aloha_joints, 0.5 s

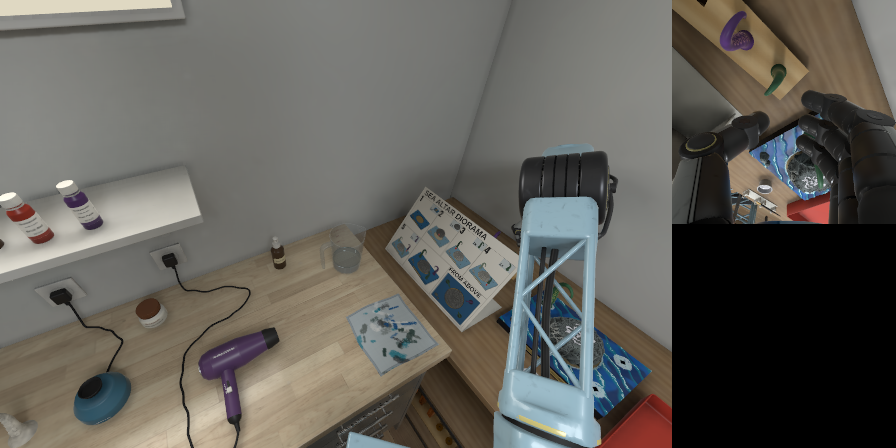R joints 4 57 -29 63 24 68 56, 865 -264 181, -5 0 -100, 5 -100 0, 34, tips 0 -29 176, 30 28 178, 0 28 178, -30 27 178. Torso joints 577. Base. Camera 22 222 896, 73 17 -66, 23 -97 0
[0.067, 1.001, -0.498, 1.100, 0.426, 1.186, 0.982, 0.22, 0.000, -0.029, 0.176, 0.030, 0.028, 0.178, 0.000, 0.028, 0.178, -0.030, 0.027, 0.178, 0.577, 0.000, 0.000, 0.000]

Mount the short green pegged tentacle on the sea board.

[0.063, 1.052, -0.471, 1.082, 0.458, 1.109, 0.999, 0.22, 0.000, -0.029, 0.176, 0.030, 0.028, 0.178, 0.000, 0.028, 0.178, -0.030, 0.027, 0.178, 0.577, 0.000, 0.000, 0.000]
